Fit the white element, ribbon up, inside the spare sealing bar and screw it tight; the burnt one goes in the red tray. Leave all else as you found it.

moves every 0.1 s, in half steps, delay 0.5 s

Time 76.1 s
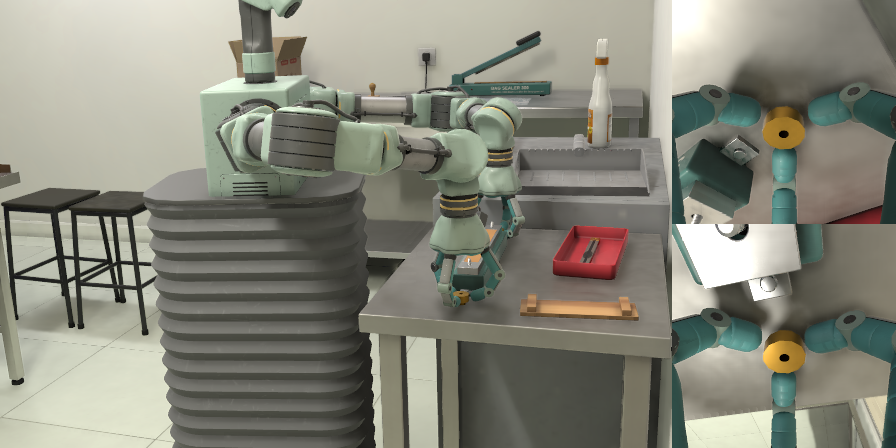C515 R546619565501600501549500413035t500474633i522513632m478512632e487543528 L578619657500600500550500586029t500523631i519489631m481489631e562562726

Rt500502500m504498500 Lt500501499i499501499m501501499
Lt500498498i495503497m504503497
Rt500504500i501500500m502499500 Lt500494496i491504494m508505494
Rt500501499i496498498m503498498 Lt500492496i489506493m510506493
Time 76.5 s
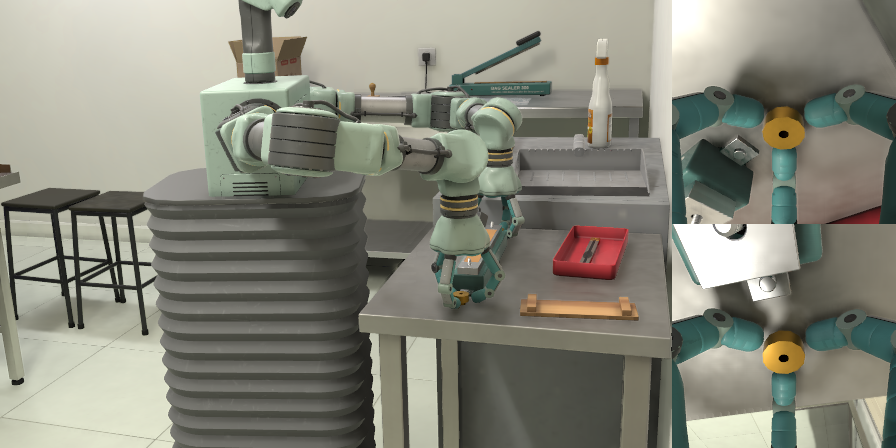C515 R546619565501600501549500413025t500480633i518511632m482510633e487543528 L578619657500600500550500586024t500519633i518490633m482489633e562562726

Rt500504497i491495495m507496495
Rt500506495i488493492m510493492
Rt500505496i491495495m508495494
Rt500504497i494497496m507496496
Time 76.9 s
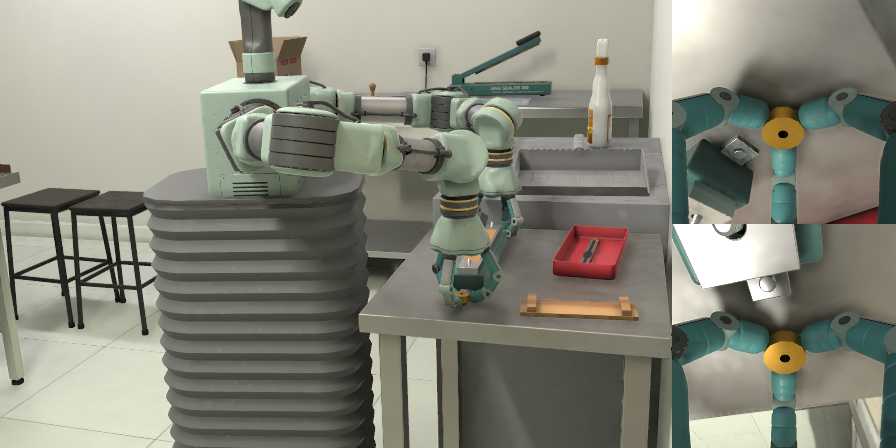C515 R546619565501600501549500413024t500481633i518511633m484510633e487543528 L578619657500600500550500586023t500519632i517491633m483491632e562562726

R497494503t500504498i494497497 L499496501500498500500
R497484503500496500500 L499486501500496500500
R497470503500488500500 L499472501500490500500
R497444503500478500500 L497448503500482500500
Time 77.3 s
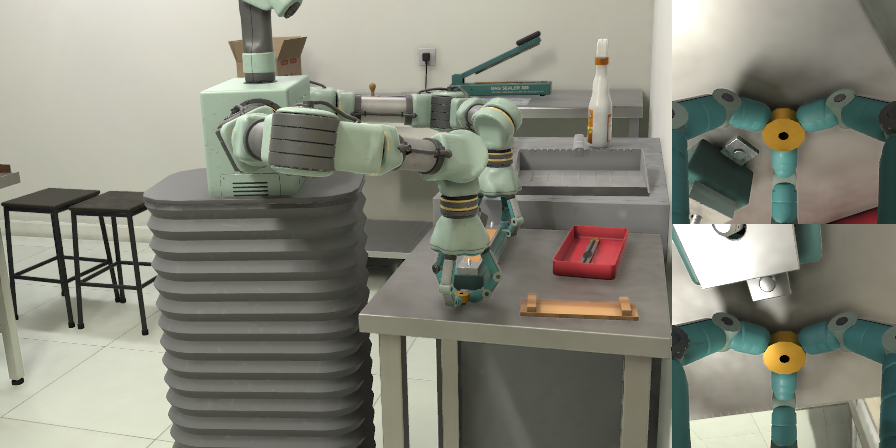C515 R546619565501600501549500413021t500481632i516509631m484509632e487543528 L578619657500600500550500586021t500518632i516491632m484491631e562562726

R499422504499466501500 L497428500500472500500
R503410517500446500500 L493414490500458500500
R511414534500428500500 L488414476500442500500
R519438560500406500500 L478436446500422500500
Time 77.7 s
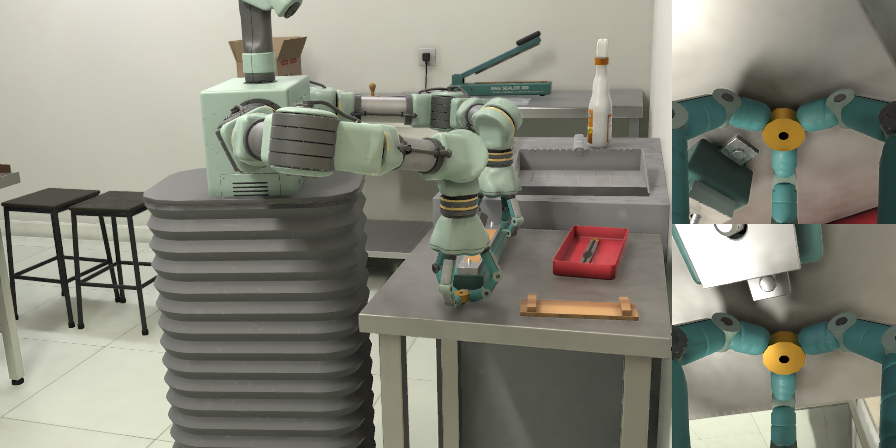C515 R546618565501600501550500413021t500481632i517509632m484509632e487543528 L579618657500600500549500587021t500518632i516491632m484491631e562561726

R526466578500394500500i493496496 L471462422500406500500
R527488585499392501500e574462542 L470486412500402500500
R526500578500402500500t500505497m508496495 L471500419500412500500
R518510558500428500500t500504497m506497496 L478510443500436500500
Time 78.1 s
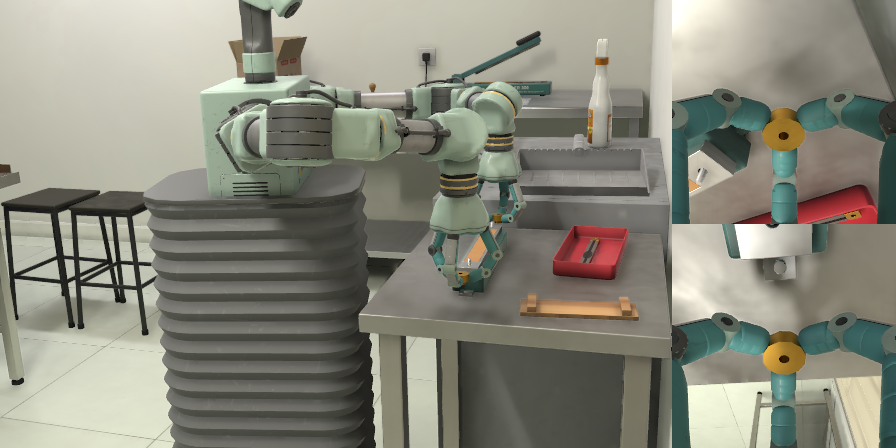C515 R546607566500600501567500425021t500481632i517509632m484509632e487538529 L578608657500600500534500594021t500518632i516491632m484491631e562554724

R508518534500454500500 L485518470499460499500
R500516517t500504498i494497497
L496508499
hold
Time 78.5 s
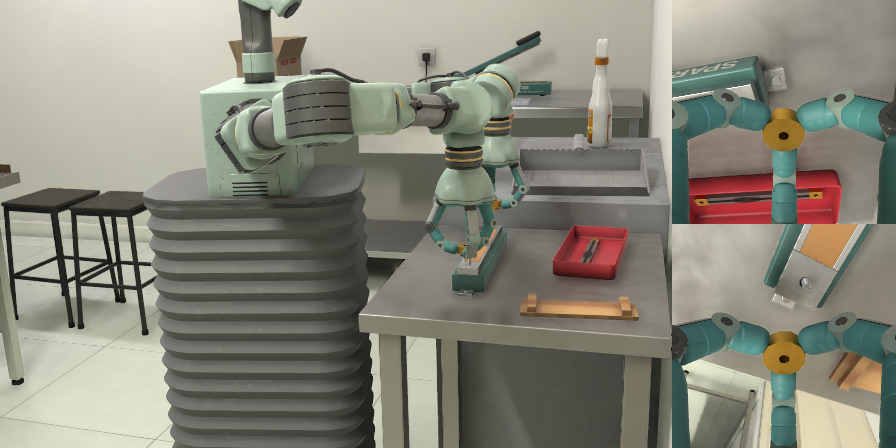C515 R551602578500600500598500478021t500481632i517509632m484509632e497531535 L574602643500600501480499598021t500518632i516491632m484491631e562555711

hold
R499498501501500499500
L497498503
hold
